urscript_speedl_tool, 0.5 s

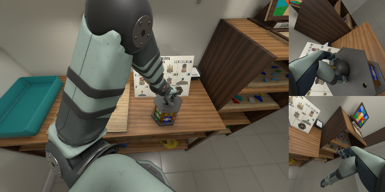R 402 262 81, 0 100 1, 55 -1 84, 81, tips 13 -10 103, 18 89 104, 3 90 105, -11 90 102. L 136 492 347, -1 100 0, -78 0 -63, 49, tips 12 -8 105, 20 -69 106, 5 -70 105, -8 -36 47. Base. Head 33 53. Camera 684, 0 80 60, 100 0 0

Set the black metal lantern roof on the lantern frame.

speedl(in_tool([0.000, 0.000, 0.000, 0.00, 0.00, 0.00]), a=5) # right
rq_move(0) # right
set_thumb([0.000, 0.000, 0.000]) # right
set_index([0.000, 0.000, 0.000]) # right
set_middle([0.000, 0.000, 0.000]) # right
set_ring([0.000, 0.000, 0.000]) # right
speedl(in_tool([0.002, -0.005, 0.010, 0.00, 0.00, -0.05]), a=5) # left
rq_move(146) # left
set_thumb([0.000, 0.000, 0.000]) # left
set_index([0.000, 0.000, 0.000]) # left
set_middle([0.000, 0.000, 0.000]) # left
set_ring([0.000, 0.000, 0.000]) # left
set_base([0.000, 0.000, 0.000])
set_head([0.00, 0.00])
